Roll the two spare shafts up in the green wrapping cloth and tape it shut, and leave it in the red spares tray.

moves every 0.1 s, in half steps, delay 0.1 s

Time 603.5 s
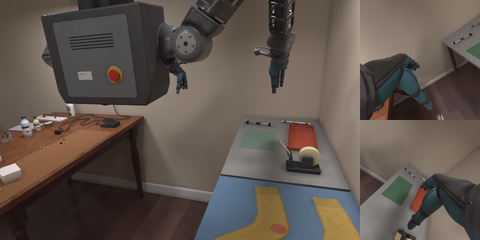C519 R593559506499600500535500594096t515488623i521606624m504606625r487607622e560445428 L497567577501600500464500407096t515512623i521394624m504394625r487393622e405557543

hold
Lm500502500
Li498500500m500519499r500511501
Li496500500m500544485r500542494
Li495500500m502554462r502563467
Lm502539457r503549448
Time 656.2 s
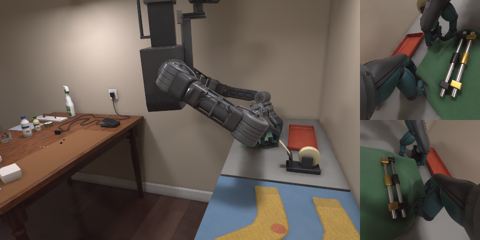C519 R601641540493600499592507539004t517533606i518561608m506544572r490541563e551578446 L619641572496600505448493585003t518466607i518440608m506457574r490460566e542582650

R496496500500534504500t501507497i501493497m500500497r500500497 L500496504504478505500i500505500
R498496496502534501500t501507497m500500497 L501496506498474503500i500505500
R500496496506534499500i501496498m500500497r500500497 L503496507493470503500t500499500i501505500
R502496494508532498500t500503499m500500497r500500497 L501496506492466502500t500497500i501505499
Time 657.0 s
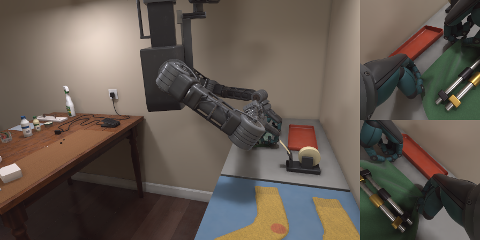C519 R601639538491599509599509491000t518540604i519555606m506544566r490541559e549583450 L619639574489599499420492560000t518461608i519448609m506457574r490460566e539584652

Rr500501499 Lt501491494i502510494
Rm500501499 L501500498500500500500m500500497r500500497
Rr500501499 Lm500500497r500500497
Lt501491495m500500497r500500497
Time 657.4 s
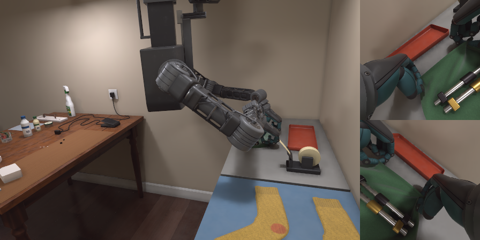C519 R601639538494599512598509481000t518540604i519555606m506544563r490542556e549584450 L619639575488599496415492552000t518461607i519448608m507456572r490460563e538584652

R500500500i501495498 Lm500500497r500500497
Lm500500497r500499497
Lm500500497r500499497
Ri501494498 Lm500500497
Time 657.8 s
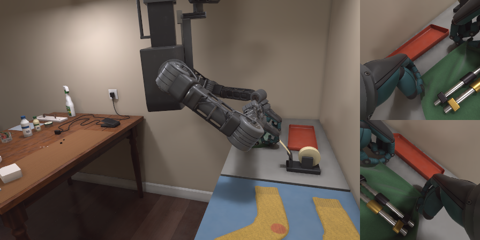C519 R601639538494599512598508481000t518540604i519555606m506545563r490543556e549584450 L619639574488599496415492552000t518461607i519448608m507456567r490459559e538584652

Lm500500497r500499498
Rt500506498 Lm500499498
Ri500494497 Lr500499499
Lm500499499
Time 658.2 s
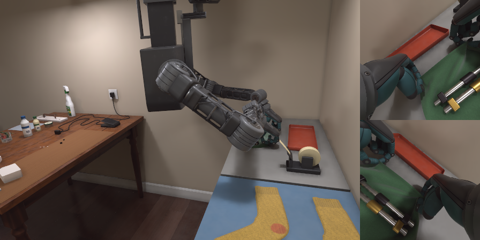C519 R601639538494599512598508481000t518540605i520554607m506545563r490543556e549584450 L619639574488599496415492552000t518461607i519448608m507456564r490458556e538584652

Rt501507497 Lr500499500
hold
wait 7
R494486506505510496500e502498501 L497480505492490502500
R485470512509518494500 L491462511487482501500
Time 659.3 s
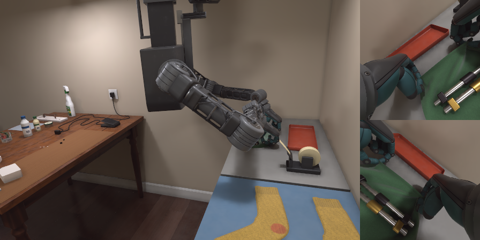C519 R601639538494599512598508481000t518540605i519554607m507545563r490543556e549584450 L619639574488599496415492552000t518461607i519448608m507455563r490457556e538584652

R476466518508516491500 L481456514487484499500
R473470516505510489500 L473462516489490495500e471482538
R469476516500506488500 L464472515492494495500
R464482515498502489500 L460478517494498491500
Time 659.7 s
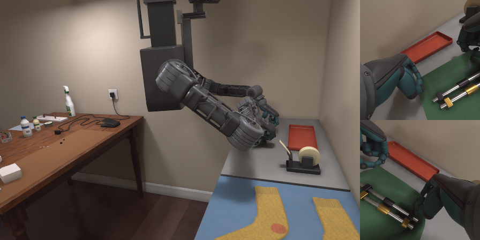C519 R597632541501598517596504472000t518540606i519554607m507545563r490543556e548585451 L615631576490599486410497543000t518461607i519448608m507455563r490457556e533582658

R461492516496500488500 L455488519495500490500
R463498514496500488500 L452498519495500490500
R463506514495500485500 L453510518494500487500
R467514515495500485500e498510515 L457520515493500486500
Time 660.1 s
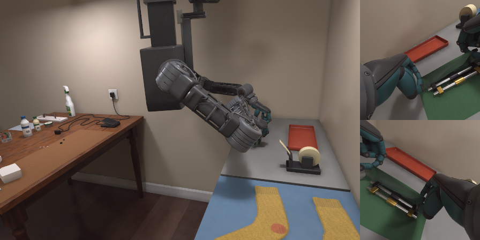C519 R590630544510598515595495471000t518540606i519554607m507545563r490543556e548587453 L606628580497598482409505542000t518461607i519448608m507455563r490457556e524579666

R471520512495500485500 L463528514491502487500
R479522508496500488500 L471530512493502488500
R484522506496500491500 L480530509495500490500
R489520502496500491500 L485530505496500491500
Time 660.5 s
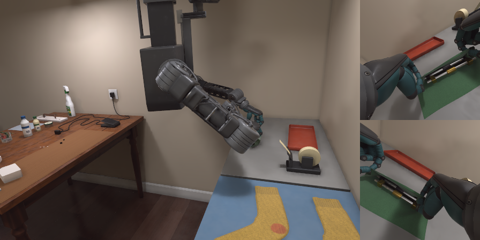C519 R584634546520597512594484471000t518540606i519554607m507545563r490543556e547589456 L599633583507597477411516542000t518461607i519448608m507455563r490457556e514576672

R494512501 L493520503
L497508501498500499500
hold
L500500500
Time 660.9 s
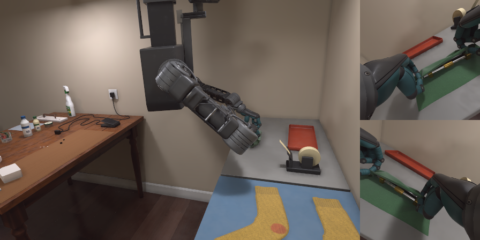C519 R583636547524596510594479471000t518540606i519554607m507545563r490543556e546591458 L597637584511596475412521542000t518461607i519448608m507455563r490457556e511577672

hold
hold
R497502501501500503500 L497500501502500504500t501492495i502508495
R494502501503500507500t501502498i501498498m500499503r500499504 L493500503503500507500t501496497i501503497m500500502r500501503
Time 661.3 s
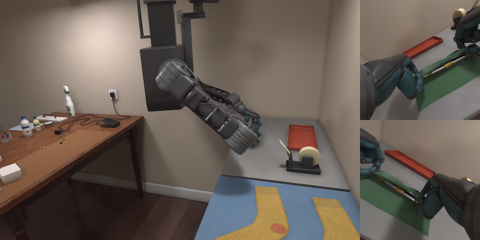C519 R583636547524596510594480471000t518540606i519554607m507545563r490543556e546591458 L597637584511596475411521542000t518461607i519448608m507455563r490457556e511577672

R493502503505500508500t500496500i500503500m500499507r500497507 L491500504505500508500t500503499i499495499m500501508r500503507
R493502503503500507500t500493501i499506501r500499506 L491500504505500508500t500504500i499493500m500501507r500502506
R493502503502500508500t499490502i498509501m500500506r500499506 L493500503505500508500t500510501i499488501r500501506
R493502503502500508500t500493501i499508501m500500506 L492500505505500508500t500506501i499493501m499500502r500500504
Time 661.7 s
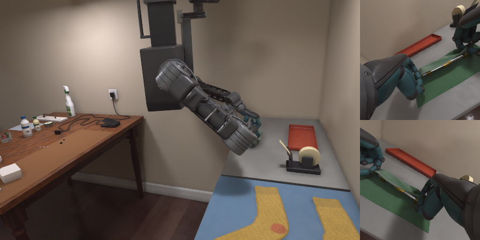C519 R582637547520597512594485471000t518537606i519558607m507544569r490541562e545591457 L595637584506597478411515542000t518463606i519444607m507456569r490459562e511576673

R490502501504500509500t500492502i499511500m500499503r500499503 L492500502505500508500t500508501i499492500m499500502
R482502498504500509500t500496500i499509500m500500502 L488502500504500509500m500500504
R476502497502500511500i499507500 L489502495505500510500t499504500m500500502
R473502497504500512500t500497499i499505500e496502491 L489502495505500510500t499503499i499497500m500500502
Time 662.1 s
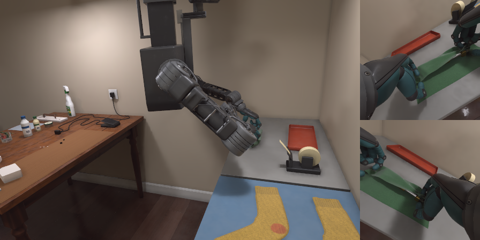C519 R580637548514598514595491471013t517528607i517568607m507543574r490540566e544592457 L594637585501598480410509542011t518472607i518435608m506456572r490459566e513576673

R475504498504500512500i499503500e496502491 L488502497505500510500
R477506499504500512500i499501500e494504494 L487504499505500510500
R481506504504500512500i500497500e494504498 L486506500505500510500
R484502506502500511500i500496500 L485504502505500510500
